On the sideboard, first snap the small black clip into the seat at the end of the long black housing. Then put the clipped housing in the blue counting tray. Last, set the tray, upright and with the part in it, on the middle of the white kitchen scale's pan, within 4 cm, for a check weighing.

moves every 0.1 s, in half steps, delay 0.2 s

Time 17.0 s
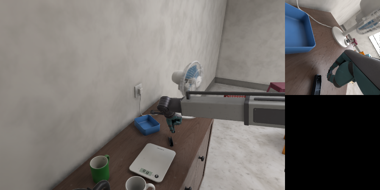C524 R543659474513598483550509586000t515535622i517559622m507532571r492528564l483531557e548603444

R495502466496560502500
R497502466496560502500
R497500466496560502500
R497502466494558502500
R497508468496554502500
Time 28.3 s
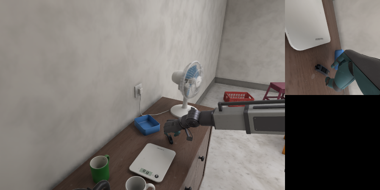C524 R539661466509584554401502514016t515523622i515572623m506537587r491531579l482532570e583610426

hold
R502500502500498500500
hold
R500500500498500500500t500503500i500498500
R496502494490500498500t500504500i500496500r500500499
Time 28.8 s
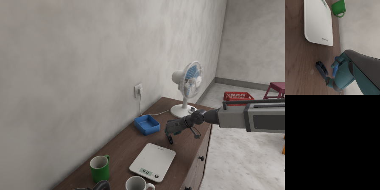C524 R539661467494581558401500489016t515523622i515572623m506537587r491531579l482532570e589611430

R492502488482500498500t501509498i501492499m500498497r500499497l501500498
R490502488474500499500t500502500i500498500m500499500r500500499l500500501
R490500490466500497500t500499500i500501500l500500501
R492500492464498495500m500501501
R492500494464498497500
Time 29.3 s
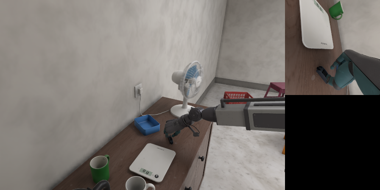C524 R537662464495589545401500489007t516529621i515566623m506536586r492531578l482532570e587609433

R492502494464500497500
R492502492466500495500
R494506494474500497500
R496512496482500498500
R500514498
